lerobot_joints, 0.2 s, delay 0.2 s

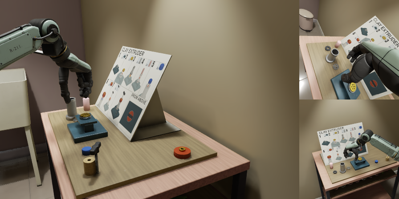R joints -54 12 96 0 -72 0, 404 481 131, 0 -1 -100, 58 81 0, 62, tips 20 14 149, 30 98 150, 8 92 150, -13 48 79. Torso joints 806. Camera 544 -419 376, 14 95 -29, 99 -15 -1
{"j1.pos": -54.2, "j2.pos": 12.0, "j3.pos": 96.3, "j4.pos": -0.1, "j5.pos": -71.5, "j6.pos": -0.3, "grip.pos": 54, "thumb_x.pos": 19.6, "thumb_y.pos": 14.2, "thumb_z.pos": 148.9, "index_x.pos": 30.4, "index_y.pos": 97.9, "index_z.pos": 150.1, "middle_x.pos": 7.8, "middle_y.pos": 92.3, "middle_z.pos": 149.8, "ring_x.pos": -13.3, "ring_y.pos": 48.4, "ring_z.pos": 79.2, "t1.pos": 806.0}

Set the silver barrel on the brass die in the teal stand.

{"j1.pos": -57.0, "j2.pos": 16.7, "j3.pos": 90.5, "j4.pos": 5.7, "j5.pos": -70.5, "j6.pos": -9.5, "grip.pos": 42, "thumb_x.pos": 19.5, "thumb_y.pos": 22.5, "thumb_z.pos": 149.0, "index_x.pos": 30.4, "index_y.pos": 88.2, "index_z.pos": 150.1, "middle_x.pos": 7.8, "middle_y.pos": 88.3, "middle_z.pos": 149.8, "ring_x.pos": -13.2, "ring_y.pos": 48.4, "ring_z.pos": 79.3, "t1.pos": 806.0}
